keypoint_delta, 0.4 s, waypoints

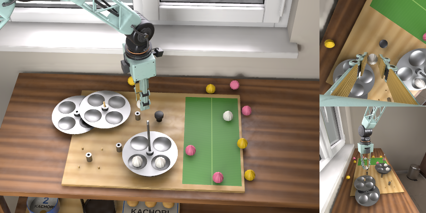R -95 1403 1285, 1 100 1, 34 1 -94, 36. Base. Camera 1509, -2 75 67, 100 2 0

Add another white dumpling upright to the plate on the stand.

R492488383519501497480500499 B500500500
